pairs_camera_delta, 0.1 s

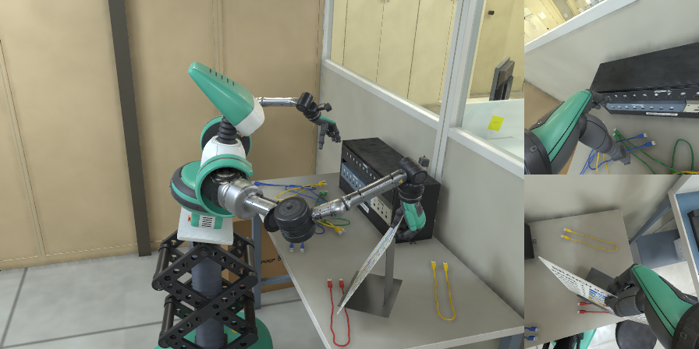R 388 152 1419, -43 50 75, 72 70 -5, 0, tips 16 42 123, 21 53 126, 5 54 123, -12 55 120, -27 52 109. L 284 -132 2061, 15 95 26, -71 29 -64, 96, tips 15 12 123, 21 -106 124, 4 -106 125, -13 -107 122, -28 -104 102. Base. Camera 1776, 0 -91 -41

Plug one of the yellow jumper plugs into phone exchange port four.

R: position x=+11 y=+14 z=-30 rotation rx=+0.5 ry=+10.5 rz=+4.8 grip=+1 thumb thumb_x=+7 thumb_y=+34 thumb_z=-20 index index_x=-3 index_y=-25 index_z=-13 middle middle_x=-1 middle_y=-7 middle_z=-3 ring ring_x=+0 ring_y=-2 ring_z=-1 little little_x=+0 little_y=-2 little_z=-1 | L: position x=+0 y=+0 z=+0 middle middle_x=+0 middle_y=+0 middle_z=+0 ring ring_x=+0 ring_y=+0 ring_z=+0 little little_x=+0 little_y=+0 little_z=+0 | base forward=+0 left=+0 turn_left=+0.0
